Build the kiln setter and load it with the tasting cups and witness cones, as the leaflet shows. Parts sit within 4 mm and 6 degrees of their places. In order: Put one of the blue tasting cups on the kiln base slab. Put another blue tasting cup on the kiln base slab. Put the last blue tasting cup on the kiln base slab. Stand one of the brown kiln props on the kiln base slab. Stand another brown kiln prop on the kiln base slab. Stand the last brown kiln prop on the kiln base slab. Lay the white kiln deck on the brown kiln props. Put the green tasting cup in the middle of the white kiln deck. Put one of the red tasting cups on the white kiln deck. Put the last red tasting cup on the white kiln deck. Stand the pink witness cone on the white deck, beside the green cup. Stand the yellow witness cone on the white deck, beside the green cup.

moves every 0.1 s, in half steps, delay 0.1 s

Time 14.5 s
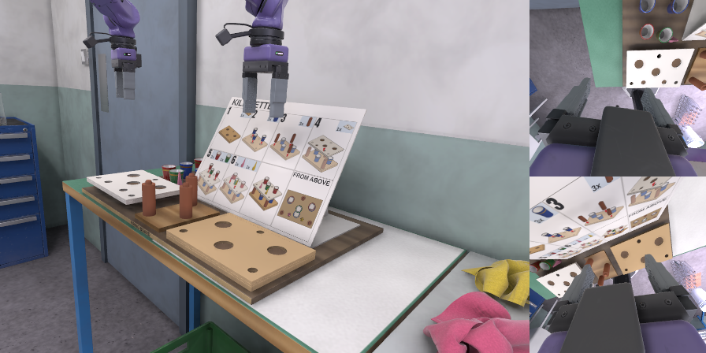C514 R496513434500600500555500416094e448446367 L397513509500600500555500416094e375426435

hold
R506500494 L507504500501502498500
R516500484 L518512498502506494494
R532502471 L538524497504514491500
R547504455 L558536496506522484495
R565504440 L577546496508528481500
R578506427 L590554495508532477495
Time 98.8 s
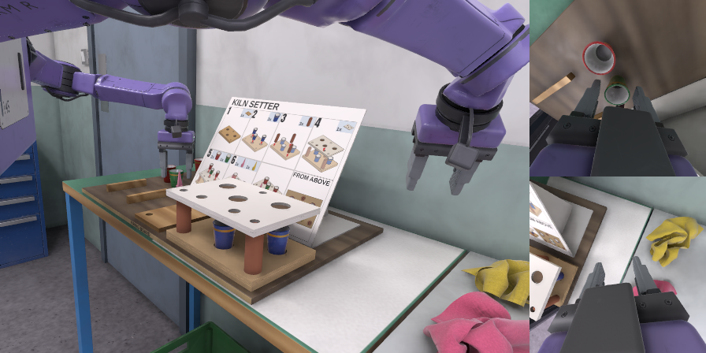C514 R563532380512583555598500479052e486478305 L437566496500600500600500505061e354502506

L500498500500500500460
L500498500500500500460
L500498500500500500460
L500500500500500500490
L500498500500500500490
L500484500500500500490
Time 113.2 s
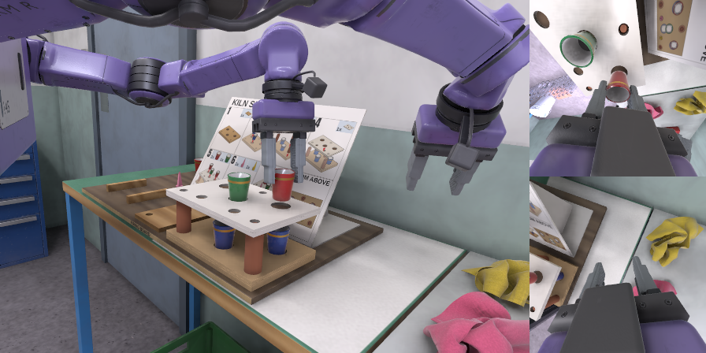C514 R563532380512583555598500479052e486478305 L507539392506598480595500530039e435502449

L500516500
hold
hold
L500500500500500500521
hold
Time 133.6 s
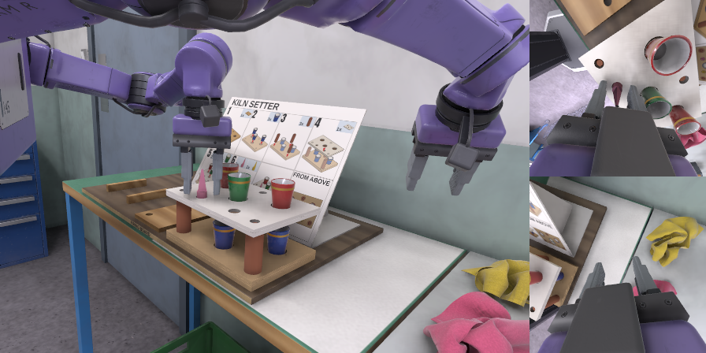C514 R563532380512583555598500479052e486478305 L472544400500600500600500509040e427506469

L496402509
L493384522
L485384543500498500500
L476394568498492499500e473444552
L468418591496486499500
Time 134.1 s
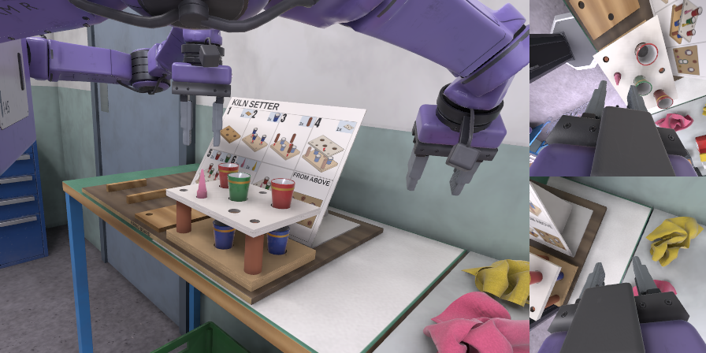C514 R563532380512583555598500479052e486478306 L470521406500600500599500510040e426491474

L463444610496482499500
L459470622496480499500
L457492625496480499500
L456504627496480499500
L456510627496480499500e395522574
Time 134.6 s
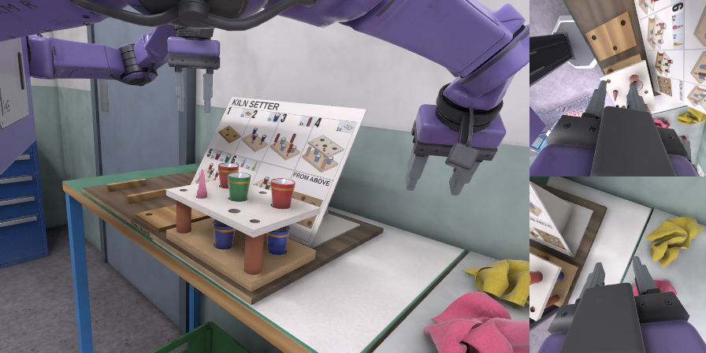C514 R563532380512583555598500479052e486478306 L462513429502600496597499523040e413490489

L456510630496480499500e388522567
L456512630494480501500e389516553
L456510630494480501500e385510546
L455512629496482499500
L455512629497482501500
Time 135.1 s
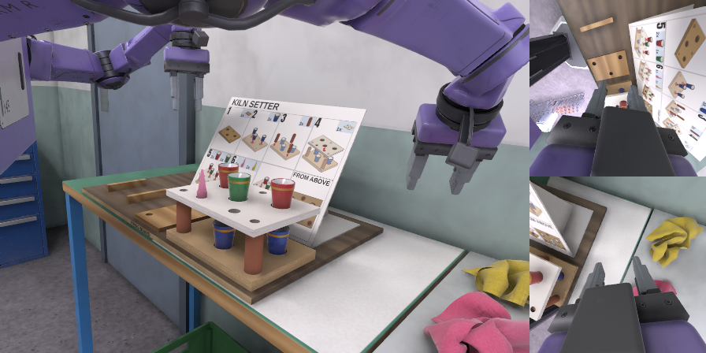C514 R563532380512583555598500479052e486478306 L451515460504600492592499538040e383494505

L456512627497482501500
L462512629497480498500
L468516630497480498500
L484524629495478497500
L506534624495476497500
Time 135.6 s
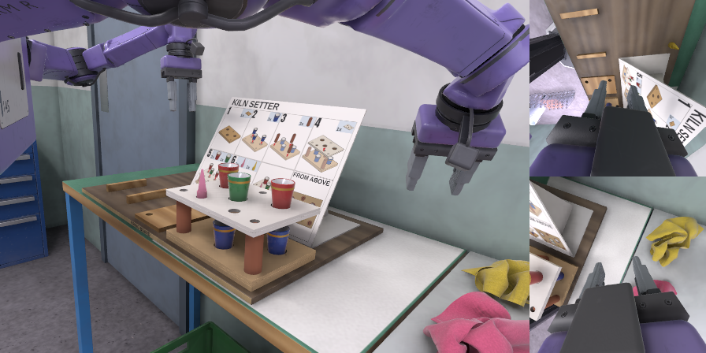C514 R563532380512583555598500479052e486478305 L444519489507599489586500551040e362493507

L536548611495476497500
L565558594498476496500
L588566573498478496500
L604568557498478496500
L610570545498480496500
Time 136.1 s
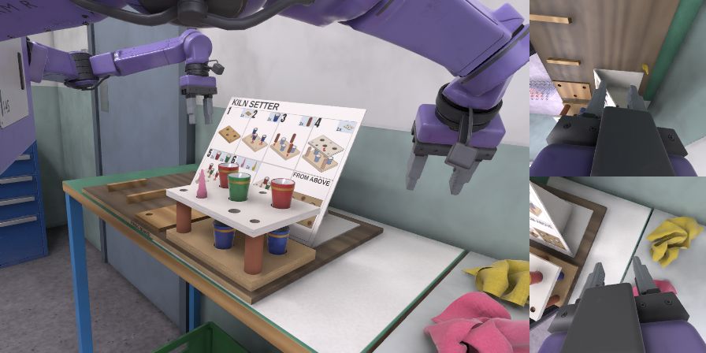C514 R563532380512583555598500479052e486478305 L457531509512598487575500566040e370496507

L611576536498480496500
L596582529498484496500
L575588521499488497500
L549584513499492497500e545542480
L527568506
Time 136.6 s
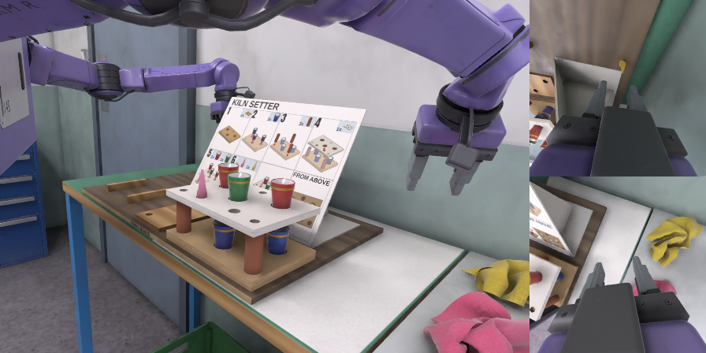C514 R563533380512583555598500479052e486478305 L476548516514598486567501574040e387503503

L512548501
hold
hold
hold
hold
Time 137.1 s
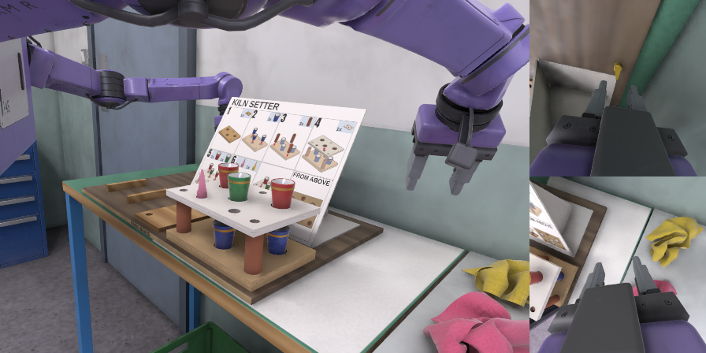C514 R563532380512583555598500479052e486478305 L477555516515598486567500574040e388506501

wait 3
L500500500499498497500
L498500499496494495500
L498498499494488491500
L499498497492484490500
L498498499492478487500
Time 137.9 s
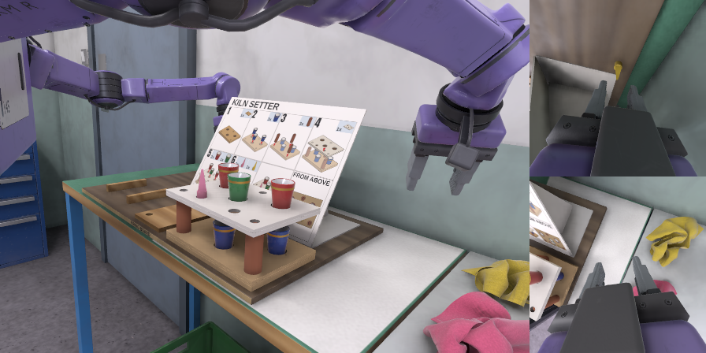C514 R563532380512583555598500479052e486478306 L477554516520597484562499578040e385508502

L498498499490476483500
L498498499490476483500e460502509
L498498499490480486500
L500498500492484490500e471490507
L500498500494488491500
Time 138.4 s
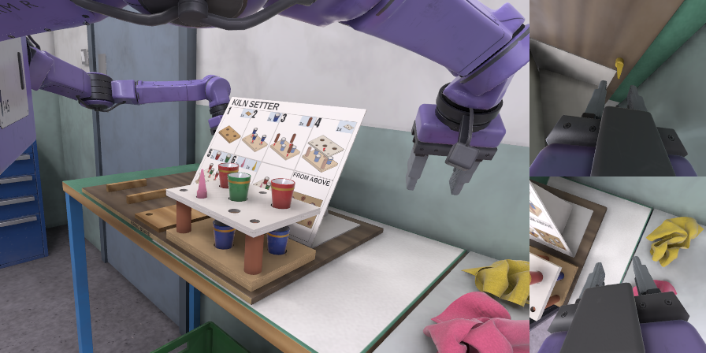C514 R563532380512583555598500479052e486478306 L477554516533593482549499587040e378509504

L500498500496492495500
hold
hold
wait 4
L500516500
L500534500
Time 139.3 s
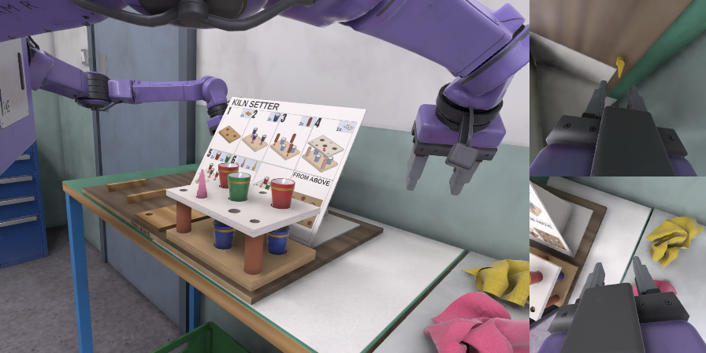C514 R563532380512583555598500479052e486478305 L477554516536591482545500589040e376508504

L498560499
L498572499
L497570501
L499556502
L500534500
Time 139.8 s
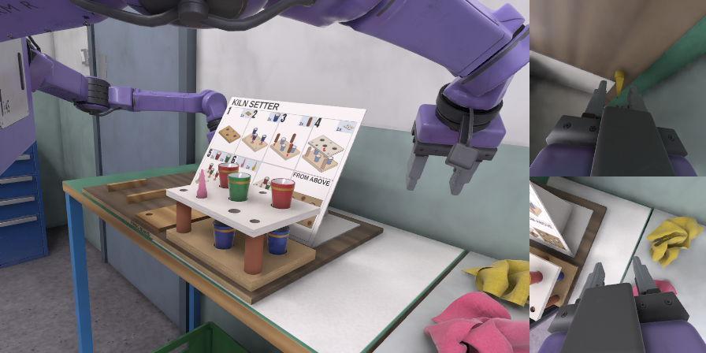C514 R563532380512583555598500479052e486478305 L477567516536592482545500589040e376513503

hold
hold
hold
L500500500500500500460
hold
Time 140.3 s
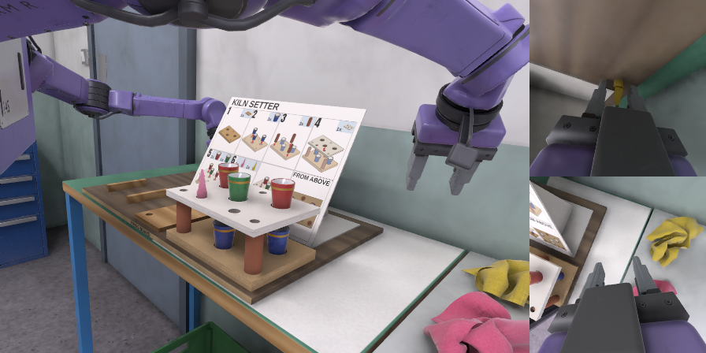C514 R563532380512583555598500479052e486478305 L477570516536592482545500589032e377513502

hold
hold
L500496500
L500484500
L500466500
L498438499
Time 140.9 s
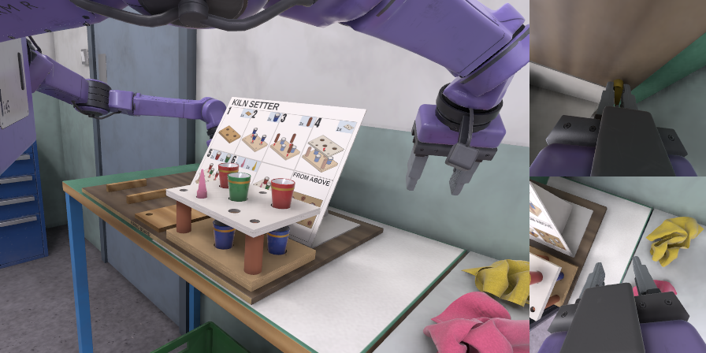C514 R563532380512583555598500479052e486478306 L477569516536592482545500589017e376513503

L497414498
L488392492
L477382484
L455386470
L436400455
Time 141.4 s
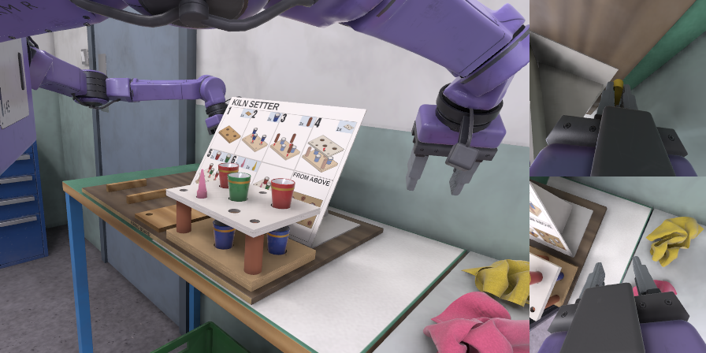C514 R563532380512583555598500479052e486478306 L475551515536591482545499589017e374506505

L418422440
L408438429
L411452414
L423460400
L449468386499496502500
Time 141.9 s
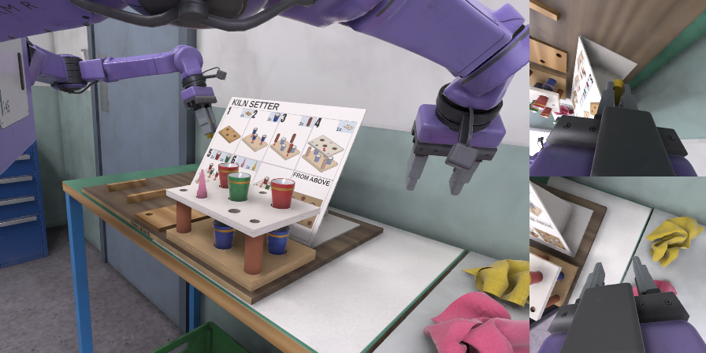C514 R563532380512583555598500479052e486478306 L457532500537591483545499589017e352495506

L477474376499492502500
L506480372497488501500
L528484372497488501500
L541486374498486499500
L546488374500486500500
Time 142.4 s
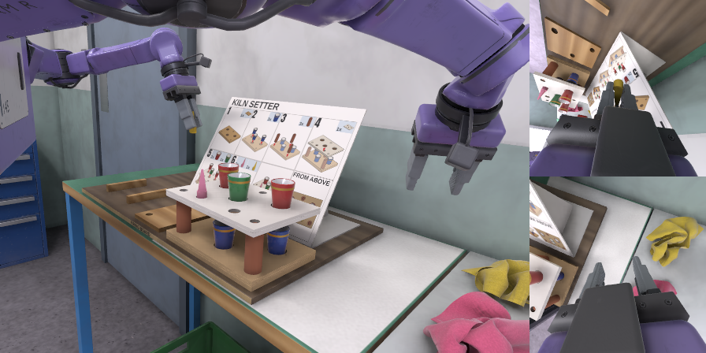C514 R563532380512583555598500479052e486478305 L455527473537592485539500592017e359496507

L548486375500488500500
L548486375500488500500
L548486375498488499500
L548488375499488497500
L546488377499488497500
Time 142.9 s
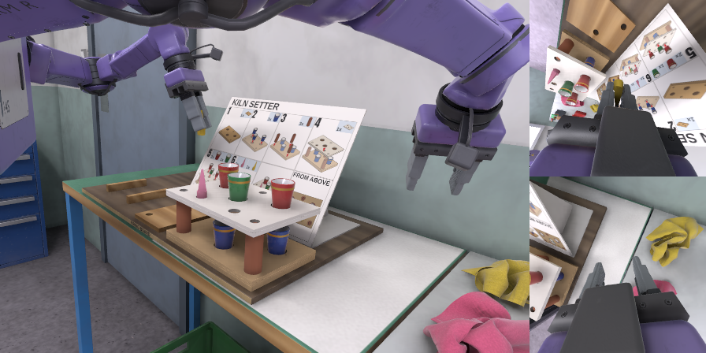C514 R563532380512583555598500479052e486478305 L466524445538592488529500596017e387498503

L546486377501488498500
L546486377500486500500
L546486374500488500500e620486419
L546488374498488499500
L545488376498488499500
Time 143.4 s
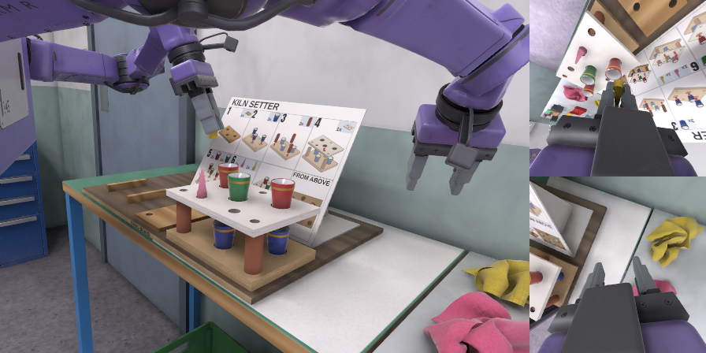C514 R563533380512583555598500479052e485479305 L476521418539592493519499598017e414495488

L546486377498488499500
L545492379498488499500
L543514386498488499500
L538542400499490497500
L527572431
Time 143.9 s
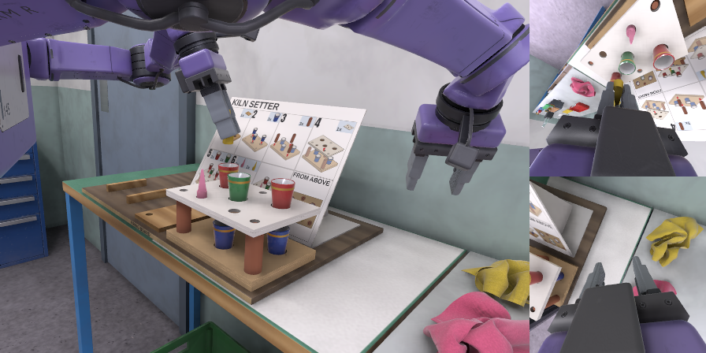C514 R563532380512583555598500479052e485479305 L486521391540592496510500600017e431491465

L515586464498496499500
L505580489
L502562501
L501536503
L499516502
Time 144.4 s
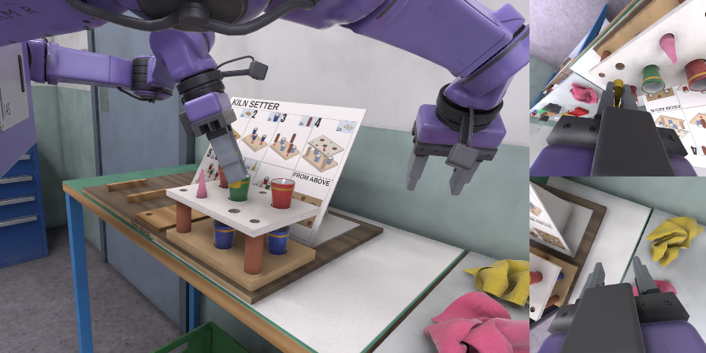C514 R563532380512583555598500479052e485479306 L489537384541591497507500600017e432500461

hold
hold
hold
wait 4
L500510500e497512501
L500522500e497520498
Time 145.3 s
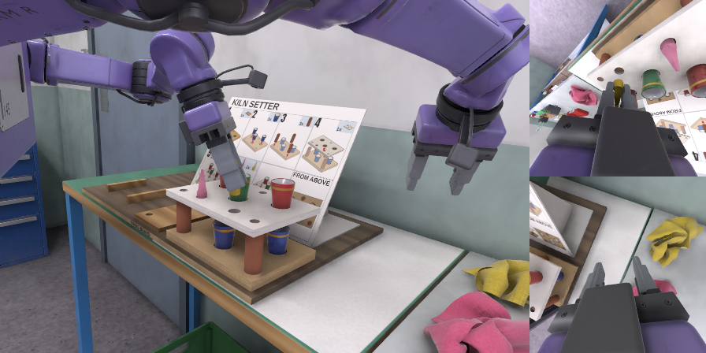C514 R563532380512583555598500479052e485479305 L489538384541591497507500600017e432500461

L500532500
L499536497
L498532499
L500526500
L500516500
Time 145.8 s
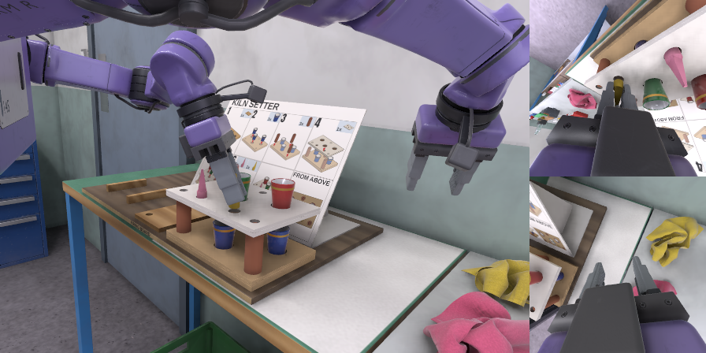C514 R563533380512583555598500479052e486478305 L489545384541591497507500600017e431505461

hold
hold
hold
L500500500500500500523
hold
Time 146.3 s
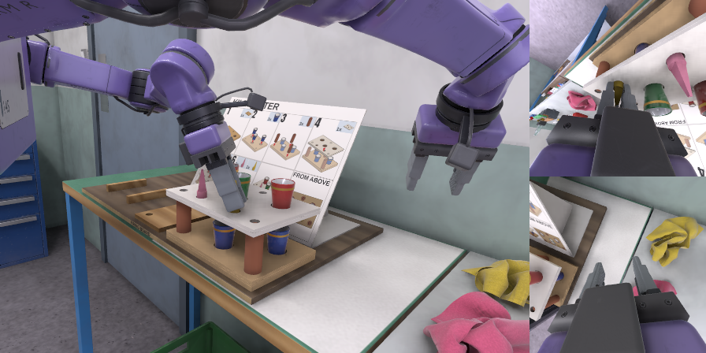C514 R563532380512583555598500479052e486478305 L489546384540591497507500600024e431505461

hold
hold
L499496502
L499484502
L499466502
L500440500
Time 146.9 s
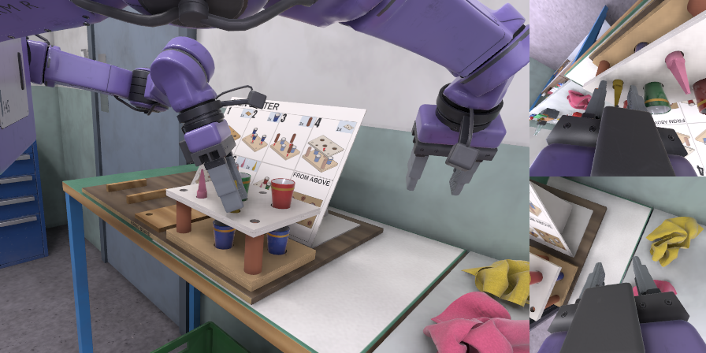C514 R563532380512583555598500479052e486478305 L489545384541591497507500600040e431505461

L497416501
L488398511
L471394529
L447418554
L424448574
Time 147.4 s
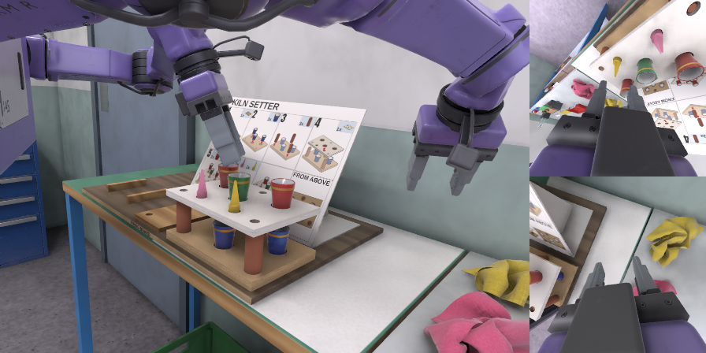C514 R563532380512583555598500479052e486478305 L485524388541591497507500600040e430492466

L411476590e444496595
L405486595e434504595
L404492597e423512597
L405494595
L410496587
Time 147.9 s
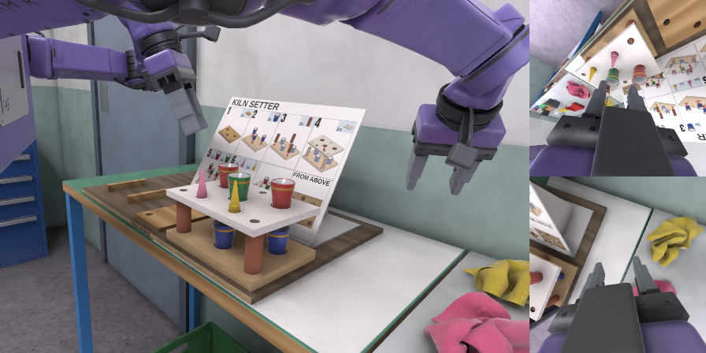C514 R563533380512583555598500479052e486479306 L464520408541591496507501600040e415493486

L422496577
L438498560
L455500545
L476500525
hold
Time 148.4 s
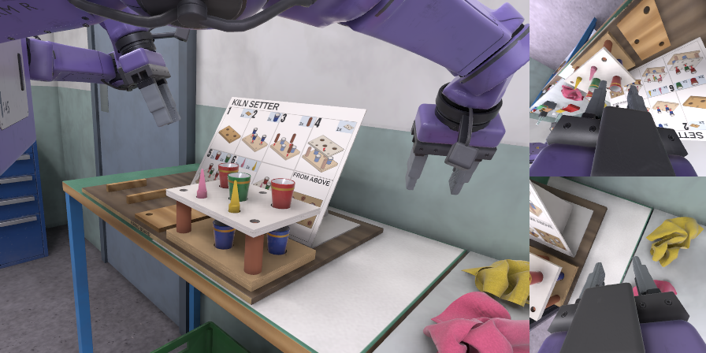C514 R563532380512583555598500479052e486479305 L452519421541591497507500600040e401494498

hold
hold
hold
hold
hold
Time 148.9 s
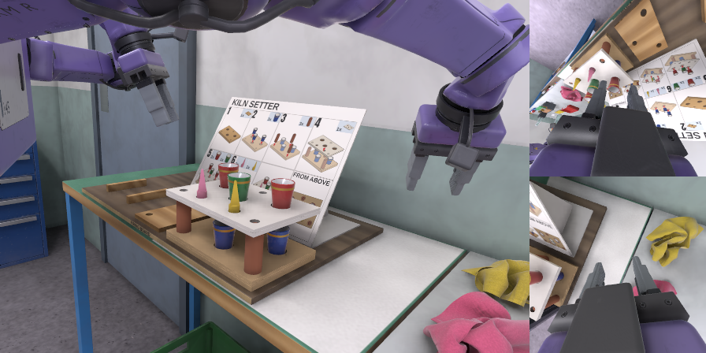C514 R563532380512583555598500479052e486479305 L451519421540591497507500600040e400494498

hold
hold
hold
hold
hold
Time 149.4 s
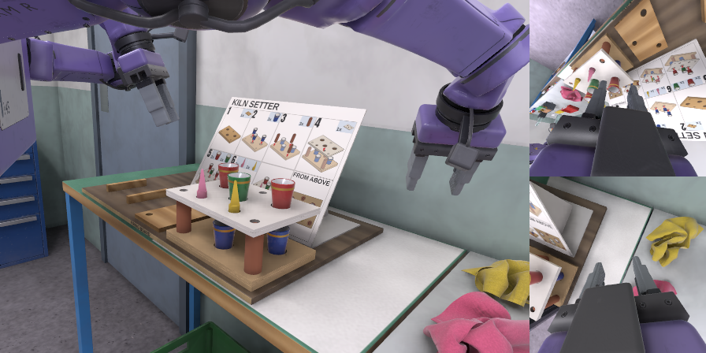C514 R563532380512583555598500479052e486479305 L451519421540591497507500600040e400494498

done
